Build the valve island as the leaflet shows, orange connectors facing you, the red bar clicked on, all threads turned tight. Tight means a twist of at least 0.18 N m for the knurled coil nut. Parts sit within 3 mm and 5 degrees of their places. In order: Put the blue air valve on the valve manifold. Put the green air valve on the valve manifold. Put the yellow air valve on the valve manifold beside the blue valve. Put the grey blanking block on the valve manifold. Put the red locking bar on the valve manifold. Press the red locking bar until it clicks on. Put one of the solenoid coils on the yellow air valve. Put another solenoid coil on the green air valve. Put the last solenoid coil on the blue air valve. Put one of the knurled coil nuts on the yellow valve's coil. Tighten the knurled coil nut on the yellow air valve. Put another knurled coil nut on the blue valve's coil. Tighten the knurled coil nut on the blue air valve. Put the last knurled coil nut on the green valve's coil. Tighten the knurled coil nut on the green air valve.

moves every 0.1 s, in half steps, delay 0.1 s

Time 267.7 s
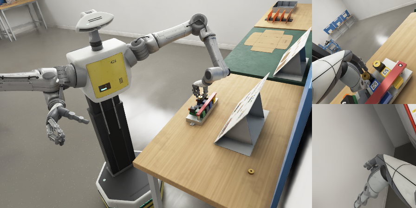C535 R410631410584531454458483411103t509490633i525612635m507613635r489613631e297596456 L549714561501600500569500427027t515471634i526428635m506427635r489456568e551611604

L499500504497394501500t500497500i499504500m500503500
L499500504497394501500t501496500m500504500
L501498504498416499500t500499500i500501500m500501500
L499498504498450499500t501489497i500505498m500504498r500500499
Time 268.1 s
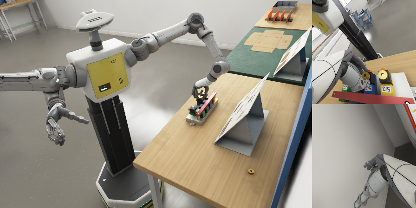C535 R410631410584531454458483411103t509490633i525612635m507613635r489613631e297596456 L549714562500600501600500495023t515469634i525431635m506430635r489456571e547612616

L498498499498506499500t502476492i499511496m500511495r500500497
L498498499498564499500t504467486i498516494m499517493e520500454
L499498497498602499500t503471488i498513496m499514494r500500497
L498498499500614500500t503469487i497514496m500515494r500500497
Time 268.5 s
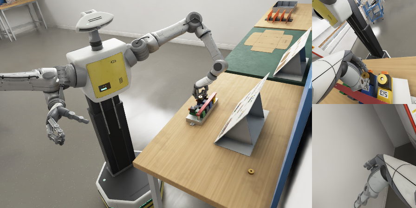C535 R410631410583531454458483411103t509490633i525612635m507613635r489613631e297596456 L549714562500600500600500496017t516465633i526433634m506431634r489456569e547612617

L496498501502616501500t503472488i497514495m500514494r500500497
L496498501503616499500t502474490i498512496m500513495r500500497
L496498501503616499500t502478492i499509497m500510496r500499497e514492448
L496498501503616499500t501482494i499507498m500508497r500499497
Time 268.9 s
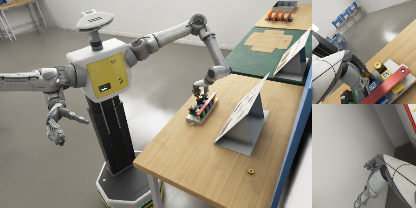C535 R410631409583531454458483411103t509490633i525612635m507613635r489613631e297596456 L550714562500600499566499425017t516465633i525434634m506432634r489456565e551612605

L496498501503616499500t500485495i499505498m500506498r500499497
L496498501501616498500t500488496i499504499m500505498e501484479
L495498502501616498500t500489497i499504499m500504498r500499498
L497498503503614499500t500489497
